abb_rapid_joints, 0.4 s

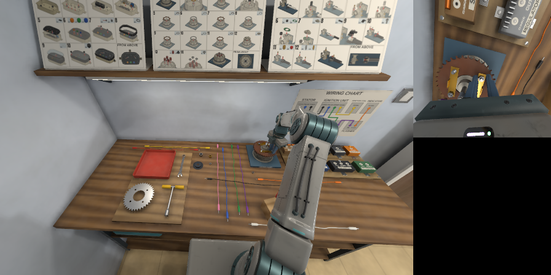R joints 27 54 11 71 -11 57 -124, 658 -226 99, 0 0 -100, -94 -34 0, 18. Torso joints 590. Base. Head 2 41. Camera 8 153 760, 75 3 -66, 4 -100 0
MoveAbsJ [27.0,53.9,11.4,70.6,-11.4,56.6,-123.7], vmax, fine, tool0;
g_MoveTo 18.1;
Set_torso [590.1];
Set_base [0.0,0.0,0.0];
Set_head [2.3,41.2];

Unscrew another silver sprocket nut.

MoveAbsJ [21.3,53.5,1.2,70.3,-1.4,56.3,-82.8], vmax, fine, tool0;
